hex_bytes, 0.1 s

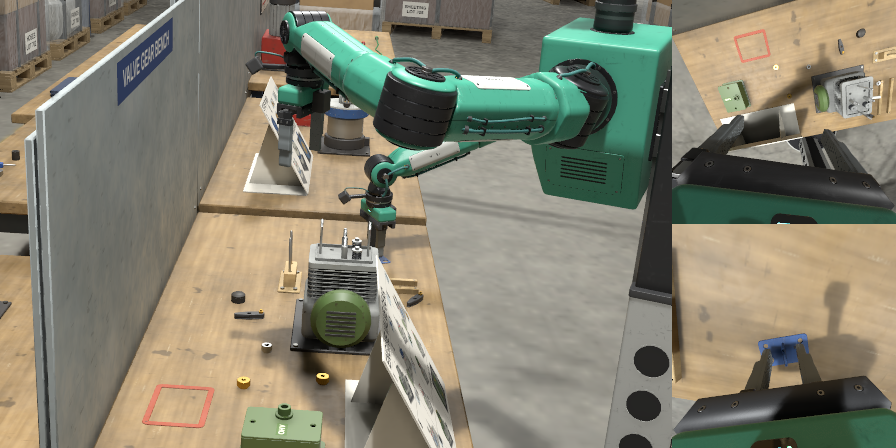R 153 906 2365, 1 100 1, -41 -1 91, 34. L -35 469 1683, -1 100 1, 41 -1 91, 110. Base. Camera 933, 2 34 94, 100 -6 0

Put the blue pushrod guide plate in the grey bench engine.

7FD7FD81E800800800B0D800800800800800800000800800800
